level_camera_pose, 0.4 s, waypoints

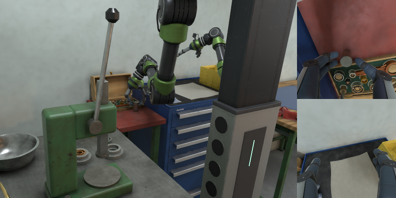R 273 297 1777, -31 64 70, 91 0 40, 126, tips 0 -75 146, 12 74 147, -12 74 147. L -41 534 1479, 5 100 1, -97 5 -22, 41, tips 0 30 145, 12 -28 147, -12 -29 147. Base. Camera 1489, 2 33 95, 100 -6 0
R568574694469564570591500540126t500500500i500500500m500500500 L490634620505600501403505478041t500500500i500500500m500500500 B500500500

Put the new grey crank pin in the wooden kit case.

L490634620505600501403505478034t500495500i500506500m500506500
